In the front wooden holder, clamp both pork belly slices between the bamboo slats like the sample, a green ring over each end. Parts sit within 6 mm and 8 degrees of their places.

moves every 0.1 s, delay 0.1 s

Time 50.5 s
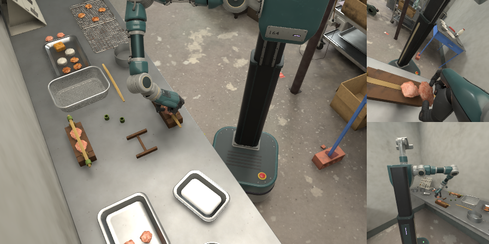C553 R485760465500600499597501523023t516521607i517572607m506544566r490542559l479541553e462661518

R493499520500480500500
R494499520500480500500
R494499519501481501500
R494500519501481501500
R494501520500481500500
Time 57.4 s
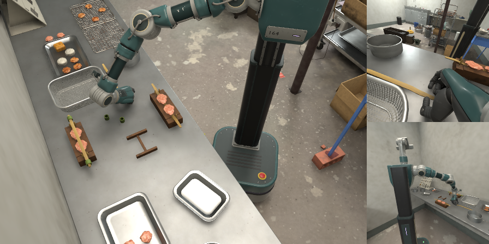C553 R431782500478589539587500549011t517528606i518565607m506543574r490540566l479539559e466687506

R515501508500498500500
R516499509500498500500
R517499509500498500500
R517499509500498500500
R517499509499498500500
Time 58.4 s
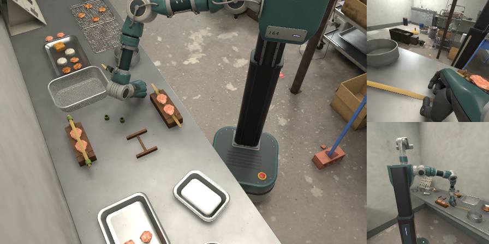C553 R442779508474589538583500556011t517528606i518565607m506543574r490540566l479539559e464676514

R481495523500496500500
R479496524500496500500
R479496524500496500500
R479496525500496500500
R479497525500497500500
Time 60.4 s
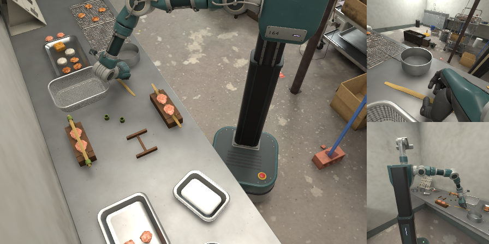C553 R421776530470589534575500566011t517528606i518565607m506543574r490540566l479539559e463671518

R501514499500501500500
R501509500
R501505500500500500500
hold
hold
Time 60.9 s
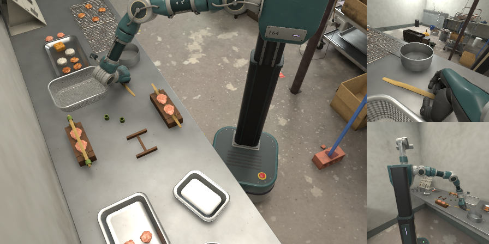C553 R421781530470589534576500565011t517528606i518565607m506543574r490540566l479539559e464677517

Rt500502500i500498500
Rt500505500i500495500
hold
Ri500495500
Ri500495500
Rt500501500i500495500
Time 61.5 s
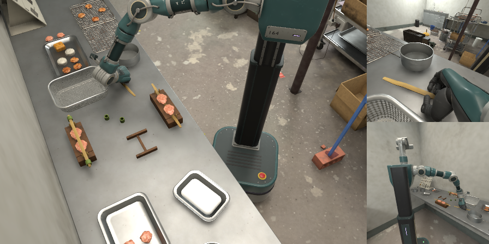C553 R420781530470589534576500565004t517533606i518560608m506543574r490540566l479539559e464677517

Rt501502500i501495500
Rt501503500i501495500
Rt500500499i500499499
Rt500502498i500497498m500500499r500500498l500500499
Rt500503497m500500497r500500497l501500497
Rt501504498i501496498
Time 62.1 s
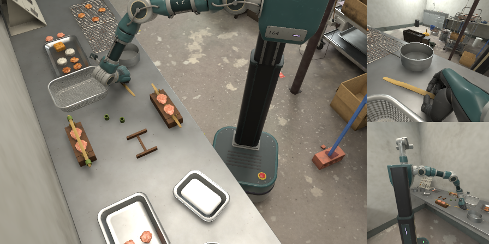C553 R420781530470589534576500565002t517533607i518556608m506543574r490540566l478539559e464677517

Rm500500497r500500497
Rm500500497r500500497l500500498
Rt500504498m500500497l500500498
R502498501m500500497r500500497l500500498
R502493500
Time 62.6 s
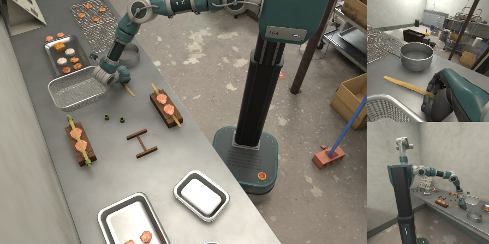C553 R420781530470589534576500565001t518534606i519556608m507544569r490540561l479539555e464677517

R501488500m500500497r500501498l500501498
R502483499
R504479498500501500500
R512472491500502500500m500501500r500501499l500501500
R521467483500503500500
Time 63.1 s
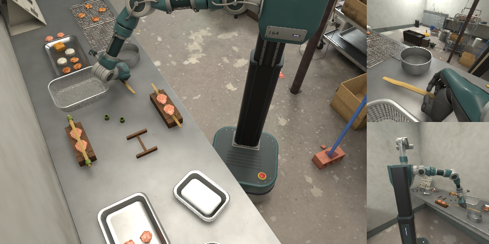C553 R421775530470589534576500565001t518534606i519556608m507544565r490541559l478540553e463670518

R530469476500503500500
R536475471500504500500
R540481468500504500500
R541485467500504500500
R542489467500504499500
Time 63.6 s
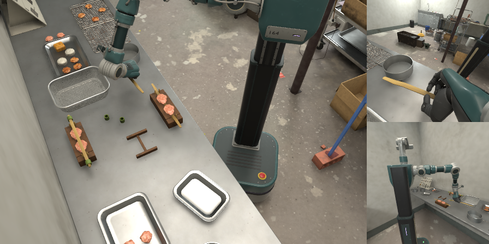C553 R437760517472589536580501561002t518534606i519556608m507545566r490542558l478541553e462656521

R541491467500504499500
R542494466500504500500
R543495466500504500500
R543497466500504499500
R542500467500504499500
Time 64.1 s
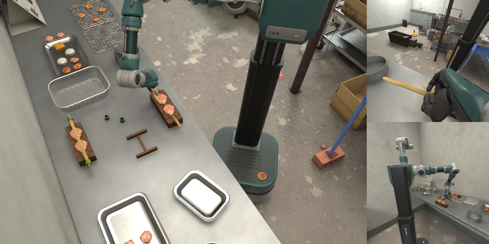C553 R459756499474589538583500555002t518534606i519556608m507545566r490542558l478541553e462658519

R541506468500503500500
R538511471500503500500
R528516479500503500500e502525486
R516518489
R507512496499501500500
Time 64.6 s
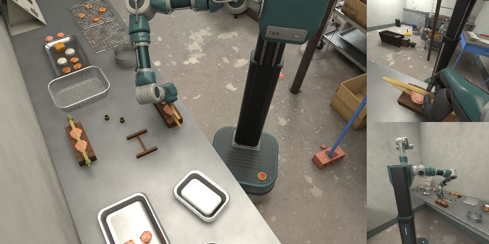C553 R478760483477589540586500550002t518534606i519556608m507545566r490542558l478541553e463673513

hold
hold
hold
R501502501500501500500
R500505502500502500500
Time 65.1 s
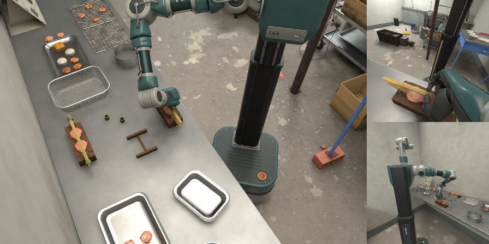C553 R480763482477589539587500550002t518534606i519556608m507545566r490542558l478541553e463675512

R501509503
R501511502
R501512501
R501510501
hold
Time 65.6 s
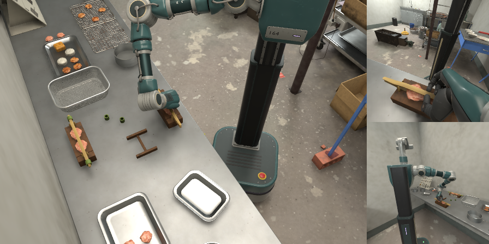C553 R479768482478589540588500548002t518534606i519556608m507545566r490542558l478541553e464678511

R501501501
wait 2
Rt500502499
Rt500501500i500499500
Rt500499500i500501500
Rt500498500i500502500
Rt500497500i500503500
Rt500495501i499507500m500499503r500500502l500500502
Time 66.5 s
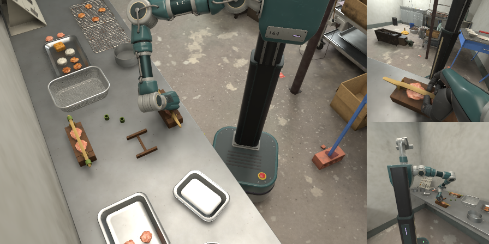C553 R479770482478589540588500548004t518533607i519558608m507545566r490542558l478541553e464679510

Rt500497500i499507500m500499505r500499505l500499504
Rm500500506l500499503
Rm500500505r500499505
Rm500500504r500500502l500500502
R502498500r500500502
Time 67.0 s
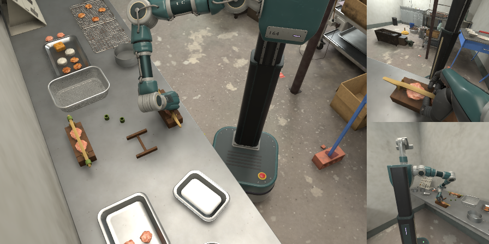C553 R479770482478589540588500548011t518529607i518565608m507544572r490540564l478540556e464679510

R501490500
R501482500r500500501l501500501
R501476500l501499502
R501476501l501499501
R501484501
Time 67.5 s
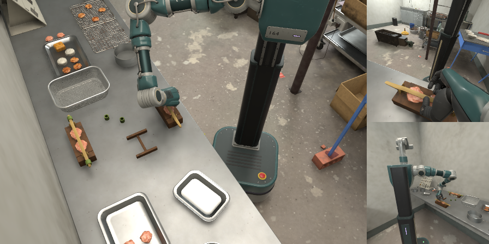C553 R479762482478589539588500548011t518529607i518565608m507544574r490541566l479540559e463675512

hold
hold
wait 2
B500500499
B498500494
B495499483
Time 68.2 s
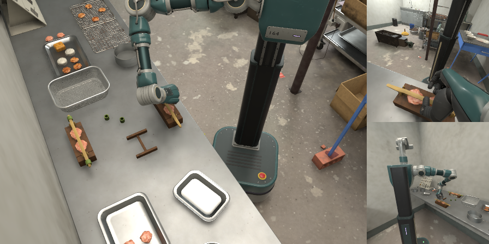C553 R479759482478589540588500548011t518529607i518565608m507544574r490541566l479539559e463672513

B492498470
B489497457
B486496447
B484496438
B482496431
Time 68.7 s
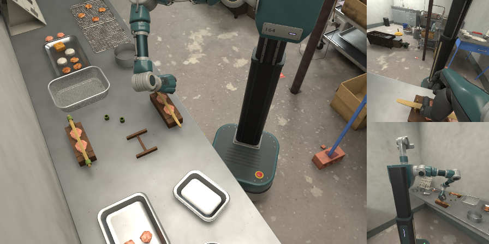C553 R476760504484589542594500535011t518529607i518565608m507544574r490541566l479539559e465672541

B481496426
B480496423
B480496422
B480496423
B481496427
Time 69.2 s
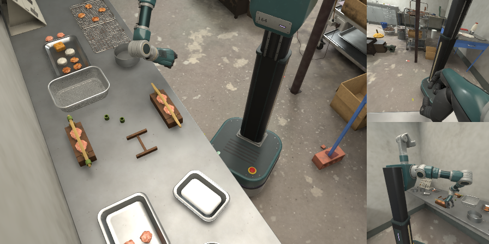C553 R479760542495589545599500510011t518529607i518565608m507544574r490541566l479539559e475672577

B482496432
B484496439
B487497448
B490498459
B492498471
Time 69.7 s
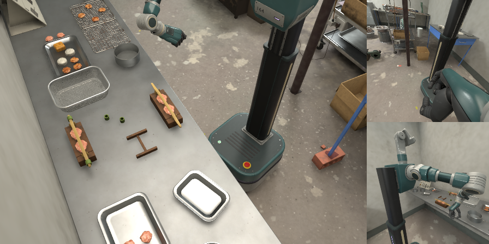C553 R490759577506589545599500486011t518529607i518565608m507544574r490541566l479539559e495672612

B495499483
hold
hold
hold
hold
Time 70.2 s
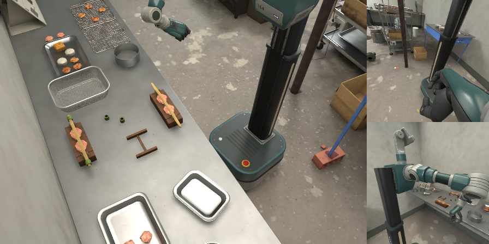C553 R494759585509589544598500480011t518529607i518565608m507544574r490541566l479539559e501672619

hold
hold
hold
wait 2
Rt500499503i499502504
Rt500490512i497513513
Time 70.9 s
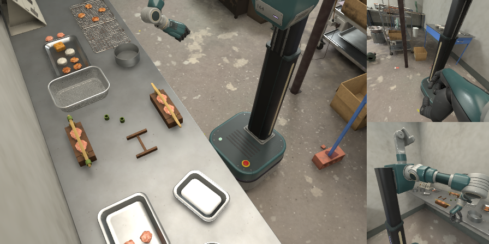C553 R494759585509589544598500480011t518529607i518565608m507544574r490541566l479539559e501672619

Rt501478517i497529516
Rt498466514i498532511
Rt498471506i500526503
Rt498481500
Rt499491498i501506499
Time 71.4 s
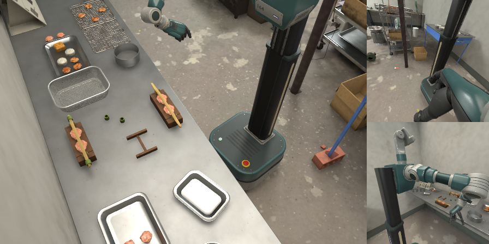C553 R494760585509589544598500480064t516494625i515603624m507544574r490541566l479539559e501672619

hold
Rt499498499
R501499499t499505501i500498501
R497498492498503501500t500511501i500493502
R492497482495506501500t500516501i500489501
R486496470492509502500t500513500i500488501
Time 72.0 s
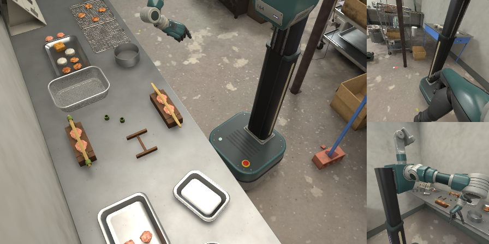C553 R492759581510591541597500476058t516498624i515599626m507544574r490541566l479539559e500673619

R481495461490512503500t500512500i500488500
R478494456489515504500t500513500i500488500
R477494454489516505500t500515500i500488500
R477494454489515506500t500513500i500489500
R478494453489515506500t500509500i500488500
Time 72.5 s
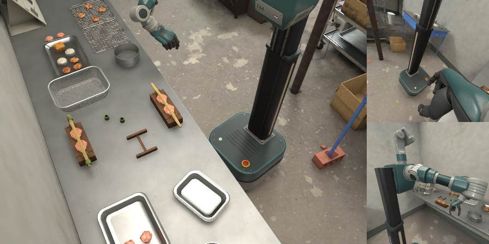C553 R480757558511597520588500452028t515519624i515580626m507544574r490541566l479539559e498679614

R478494453489515507500t500498500i500498500
R478495454490515507500t500503499i500494499m500500498r500500499l500500499
R478494454490515508500t500501500i500497500m499500500r500500501l500500501
R479495453491515509500t500501500i500497500r499500500l500500501
R479495453491515510500t500504499i500494499m500500499r500500498l500500499e495509488
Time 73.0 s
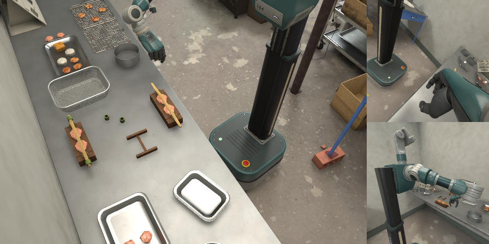C553 R468754534502600502573500432021t515522624i515572625m506544573r490540566l479539559e495684609

R479495453491516510500t500501500i500498500m500500501r500499500l501500500e494508487
R479495453492516510500t500503500i500496500m501500500r500500499l500500499e494510485
R480496452493515510500t499498501i499502501m500500502r500500501l500500501e494512482
R480497452493515511500t500501500i500498500m500500501
R480498452494515512500t500499500i500501500r500500501
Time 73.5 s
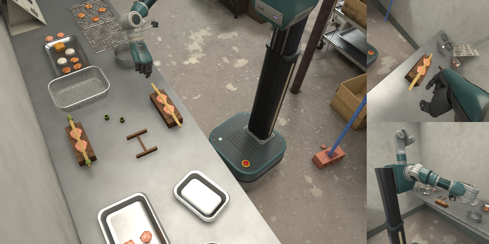C553 R455752509484598490551500414018t515524624i515570626m506543574r490540565l479539559e492690600

R480499452494515512500
R480501451495515513500
R480503451496515513500
R480506451497515513500
R481512453497515513500
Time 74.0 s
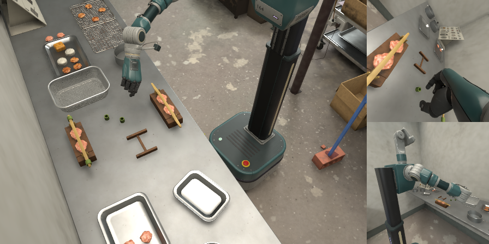C553 R442752483461591490525500403018t515523624i516570625m506543574r490540566l479539560e489697585

R483517456498515513500
R489521468499512511500
R494522480499509509500
R498516492500506506500
hold
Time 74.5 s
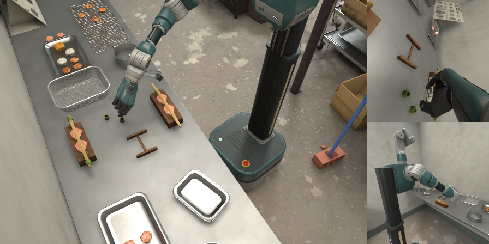C553 R434761465444583497504499400019t515523624i516570625m506543574r490540566l479539560e491708566

hold
hold
R501507502
R501513504
R502517504
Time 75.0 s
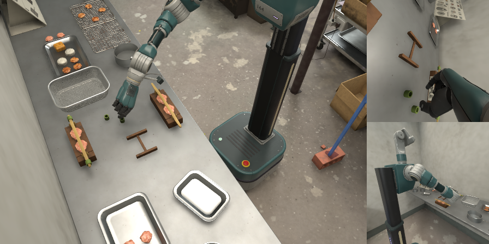C553 R434765466443582498503500400019t515523624i516570625m506543574r490540566l479539560e493711564

R501516503
R502516502
R502515500
R502515500
R501513500
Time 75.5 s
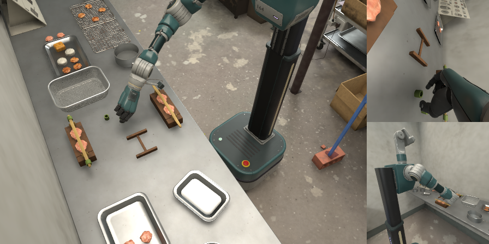C553 R434773467443582498503500400019t515523624i516570625m506543574r490540566l479539560e495713563

R501510500
R502507500
R502504500
hold
hold
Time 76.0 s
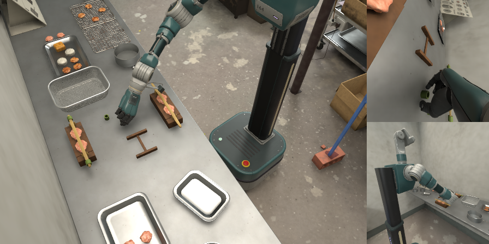C553 R434777467442582498503500400019t515523624i516570625m506543574r490540566l479539560e496714562

Rt500502500i500497500
Rt500505500i500495500
hold
Rt500504500i500495500
Rt500504500i500495500
Ri500495500
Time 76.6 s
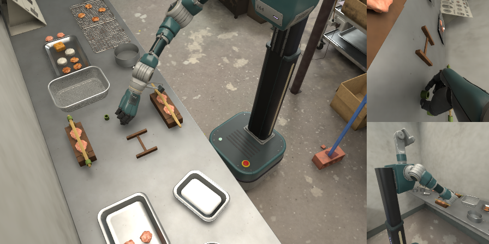C553 R433777467442582498503500400011t515528624i516565626m506543574r490540566l479539560e496714562

Rt500504500i500495500
Rt500501500i500497499
Rt500505499i501494498m500500498r500500498l500500498
Rm500500497r500500497l501500497
Rt500507498i501493498
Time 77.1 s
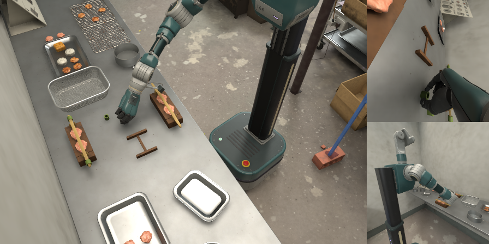C553 R433777467442582498503500400008t515530625i516561625m506543573r490540564l478539558e496714562

Rm500500497r500500497l501501497
Rm500500497r500500497
Rm500500497l500500498
Rm500500497r500501498l500501498
R502498500
R502494500
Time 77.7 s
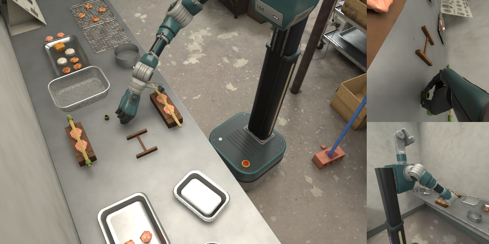C553 R433777467442582498503500400007t515530624i516561625m506544569r490540561l479540555e496714562

R501489500
R501486500500502499500
R501485501500503496500t501506499i501494499m500500499r499501499
R501483502500506491500
R501480504500508488500
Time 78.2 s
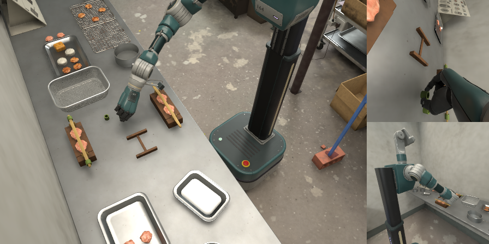C553 R434772467445583500500500400007t515530624i516561625m506544567r490541560l479541554e495713563

R504479507499510486500
R506481511498511485500
R507483514498511484500
R507486517498510484500
R508489518497510485500
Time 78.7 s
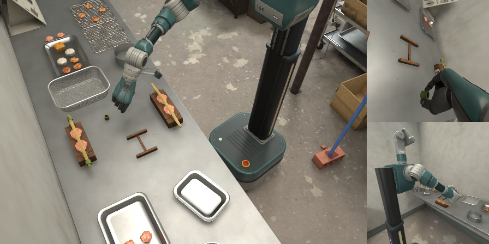C553 R436763472468595505482499402007t515530625i516561626m507544567r490542559l479541554e492709566

R509491519496511485500
R509493520495511485500
R509495521495511485500
R510496521495511485500
R510497521494510486500
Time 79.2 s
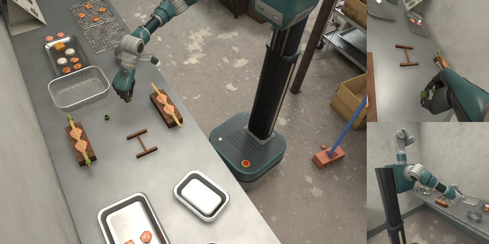C553 R441759483496600501463499407007t515530625i516561626m507544567r490542559l479541554e493708576

R509498522493510486500
R509499522493511486500e506496524
R510500521492511487500
R510500522492511487500
R511501522491510487500
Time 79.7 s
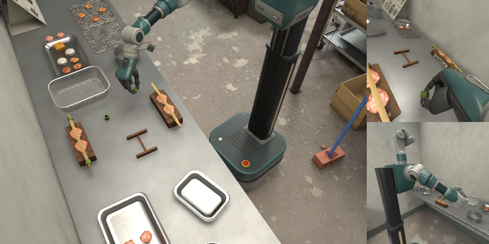C553 R447758494521597486446499416007t515530625i516561626m507544567r490542559l479541554e496707589

R510502523491510488500
R511503523490511488500
R511503522489511488500
R511505522489511489500
R511506522489511490500
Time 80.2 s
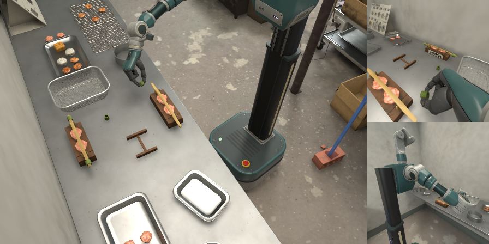C553 R453759505537585463430499428007t515530625i516561626m507544567r490542559l479541554e504706602

R511508522489510490500
R511510521488510490500
R511514518488510491500
R509516515488510492500
R506515510490508493500
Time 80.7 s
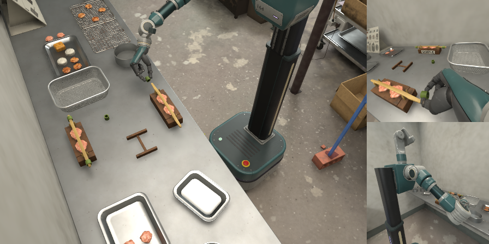C553 R458764515541567439418499443007t515530625i516561626m507544567r490542559l479541554e517710611

R504512505493506495500
R502507502
R502503500499501500500
hold
R502499500500500500500
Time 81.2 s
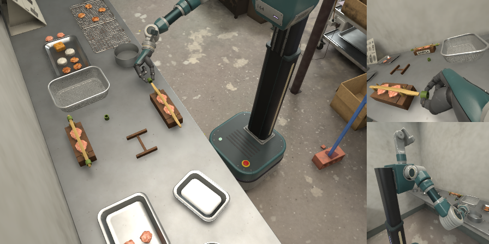C553 R459769517540557428413499451007t515530625i516561626m507544567r490542559l479541554e525717610

hold
R501499500
R502499497500501500500
R505499494500502500500
R507499492500502500500
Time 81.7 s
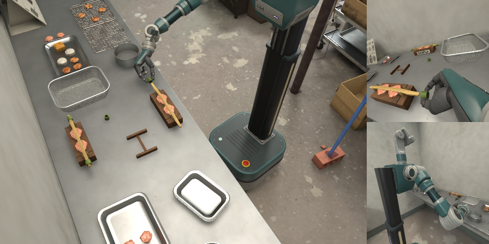C553 R460768517540557428412500452007t515530625i516561626m507544567r490542559l479541554e525717610

R507500491
R506500491
R505499491
R505499492
R506499491
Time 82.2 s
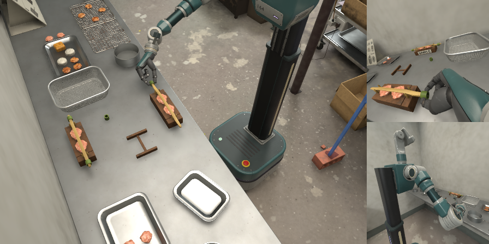C553 R462768512538557427412500453007t515530625i516561626m507544567r490542559l479541554e525717609

R506499491
R505499492
R504499495
R503499497
hold
